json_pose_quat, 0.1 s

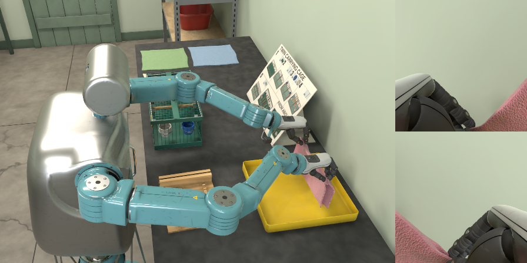R 772 -95 969, 51 1 -86, 86 3 51, 2, tips 16 35 125, 22 52 126, 9 52 126. L 773 96 969, 51 -2 -86, -86 3 -51, 0, tips 15 -33 125, 21 -48 125, 3 -45 125. Base. Camera 215 -947 1855, 13 79 -60, 99 -16 -1
{"right": {"position": [0.772, -0.095, 0.969], "rotation": [0.184, 0.672, 0.693, 0.186], "gripper": 0.002, "thumb": [0.016, 0.035, 0.125], "index": [0.022, 0.052, 0.126], "middle": [0.009, 0.052, 0.126]}, "left": {"position": [0.773, 0.096, 0.969], "rotation": [0.183, -0.669, 0.695, -0.190], "gripper": 0.000, "thumb": [0.015, -0.033, 0.125], "index": [0.021, -0.048, 0.125], "middle": [0.003, -0.045, 0.125]}, "base": [0.000, 0.000, 0.000]}

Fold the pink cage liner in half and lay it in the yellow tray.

{"right": {"position": [0.808, -0.093, 0.960], "rotation": [0.214, 0.663, 0.683, 0.220], "gripper": 0.000, "thumb": [0.020, 0.072, 0.106], "index": [0.018, 0.024, 0.112], "middle": [0.005, 0.040, 0.119]}, "left": {"position": [0.809, 0.099, 0.958], "rotation": [0.213, -0.660, 0.686, -0.223], "thumb": [0.019, -0.070, 0.107], "index": [0.018, -0.025, 0.113], "middle": [0.006, -0.035, 0.118]}}
